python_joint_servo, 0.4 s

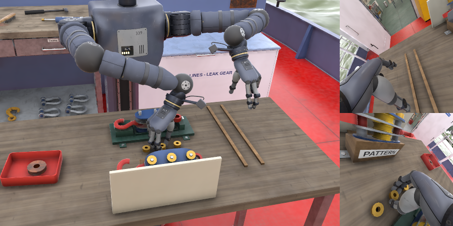R joints 97 1 -111 83 -102 102 -34, 530 -14 16, 0 0 -100, 43 -90 0, 19, tips 15 28 124, 24 63 126, 6 63 125, -10 40 65, -22 39 59. L joints 106 69 -97 122 65 -75 64, 511 291 143, 2 0 -100, -99 -13 -2, 96, tips 16 12 123, 24 -106 124, 7 -106 126, -10 -40 66, -21 -39 60. Torso joints 639. Base. Camera 1387 -341 734, -78 32 -54, 35 93 4
right.servo_j([1.686, 0.016, -1.929, 1.457, -1.777, 1.772, -0.595])
right.gripper.move(0.019)
right.move_thumb(0.015, 0.028, 0.124)
right.move_index(0.024, 0.063, 0.126)
right.move_middle(0.006, 0.063, 0.125)
right.move_ring(-0.010, 0.040, 0.065)
right.move_little(-0.022, 0.039, 0.059)
left.servo_j([1.854, 1.212, -1.701, 2.137, 1.139, -1.312, 1.121])
left.gripper.move(0.096)
left.move_thumb(0.016, 0.012, 0.123)
left.move_index(0.024, -0.106, 0.124)
left.move_middle(0.007, -0.106, 0.126)
left.move_ring(-0.010, -0.040, 0.066)
left.move_little(-0.021, -0.039, 0.060)
torso.move(0.639)
base.move(0.000, 0.000, 0.000)

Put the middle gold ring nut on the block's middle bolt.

right.servo_j([1.694, 0.018, -1.924, 1.463, -1.771, 1.778, -0.595])
right.gripper.move(0.004)
right.move_thumb(0.017, 0.039, 0.121)
right.move_index(0.023, 0.057, 0.124)
right.move_middle(0.006, 0.058, 0.123)
right.move_ring(-0.009, 0.040, 0.060)
right.move_little(-0.021, 0.039, 0.055)
left.move_thumb(0.015, 0.012, 0.123)
left.move_little(-0.021, -0.039, 0.059)
